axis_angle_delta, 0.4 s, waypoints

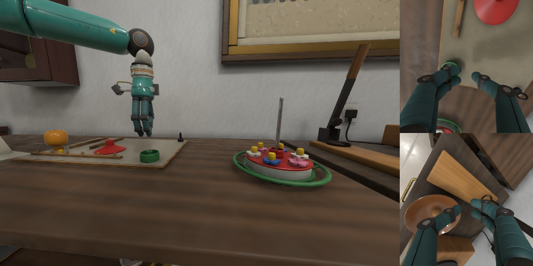R 694 -243 160, 25 31 -92, 37 85 39, 15, tips 0 -17 145, 12 16 147, -12 16 147. L 429 391 88, 0 -1 -100, 82 57 -1, 18, tips 0 18 146, 12 -17 147, -12 -17 147. Base. Head 31 10. Camera 173 48 148, 84 51 -17, 52 -85 0

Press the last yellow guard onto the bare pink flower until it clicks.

right position: 0.0 0.0 0.0; gripper: 1.5; thumb: 0.0 0.0 0.0; index: 0.0 0.0 0.0; middle: 0.0 0.0 0.0
left position: -4.1 7.5 -0.7; rotation: 0.01 0.01 1.00 29.1; gripper: 1.9; thumb: 0.0 0.0 0.0; index: 0.0 0.0 0.0; middle: 0.0 0.0 0.0
base: 0.0 0.0 0.0
head: -0.1 0.0
